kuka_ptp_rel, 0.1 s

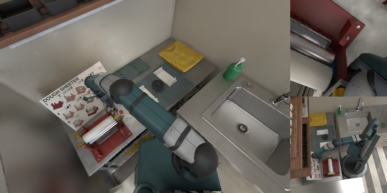R joints -51 73 55 100 26, 357 321 149, -82 -56 -14, 27 -15 -95, 37, tips 11 18 124, 9 95 124, 6 46 72. Torso joints 769. Base. Camera 66 95 870, 50 5 -87, 1 -100 -5

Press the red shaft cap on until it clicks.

PTP_REL {A1 -4.77, A2 1.35, A3 -0.72, A4 1.73, A5 5.00}
GRIP(19.8)
SET_thumb({thumb_x 2.7, thumb_y 1.0, thumb_z 0.2})
SET_torso({t1 -0.9})
SET_base({forward 3.4, left 0.0, turn_left -0.99})
